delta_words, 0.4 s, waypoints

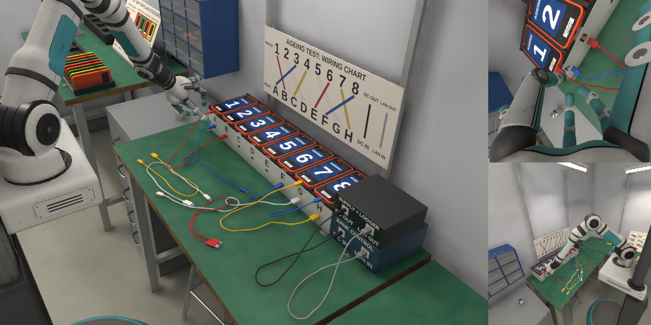R -169 719 1402, 55 76 35, -82 58 2, 28, tips 0 -22 147, 112 -37 129, 13 18 147, -13 18 147, -112 -37 130. Base. Camera 861, -1 57 82, 100 1 0

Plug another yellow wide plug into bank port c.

R left 16 down 1 near 24 tipaway 11 cw 24 tipleft 18 open 1t500500500i500500501m500500500r500500500l500500500 B500500500
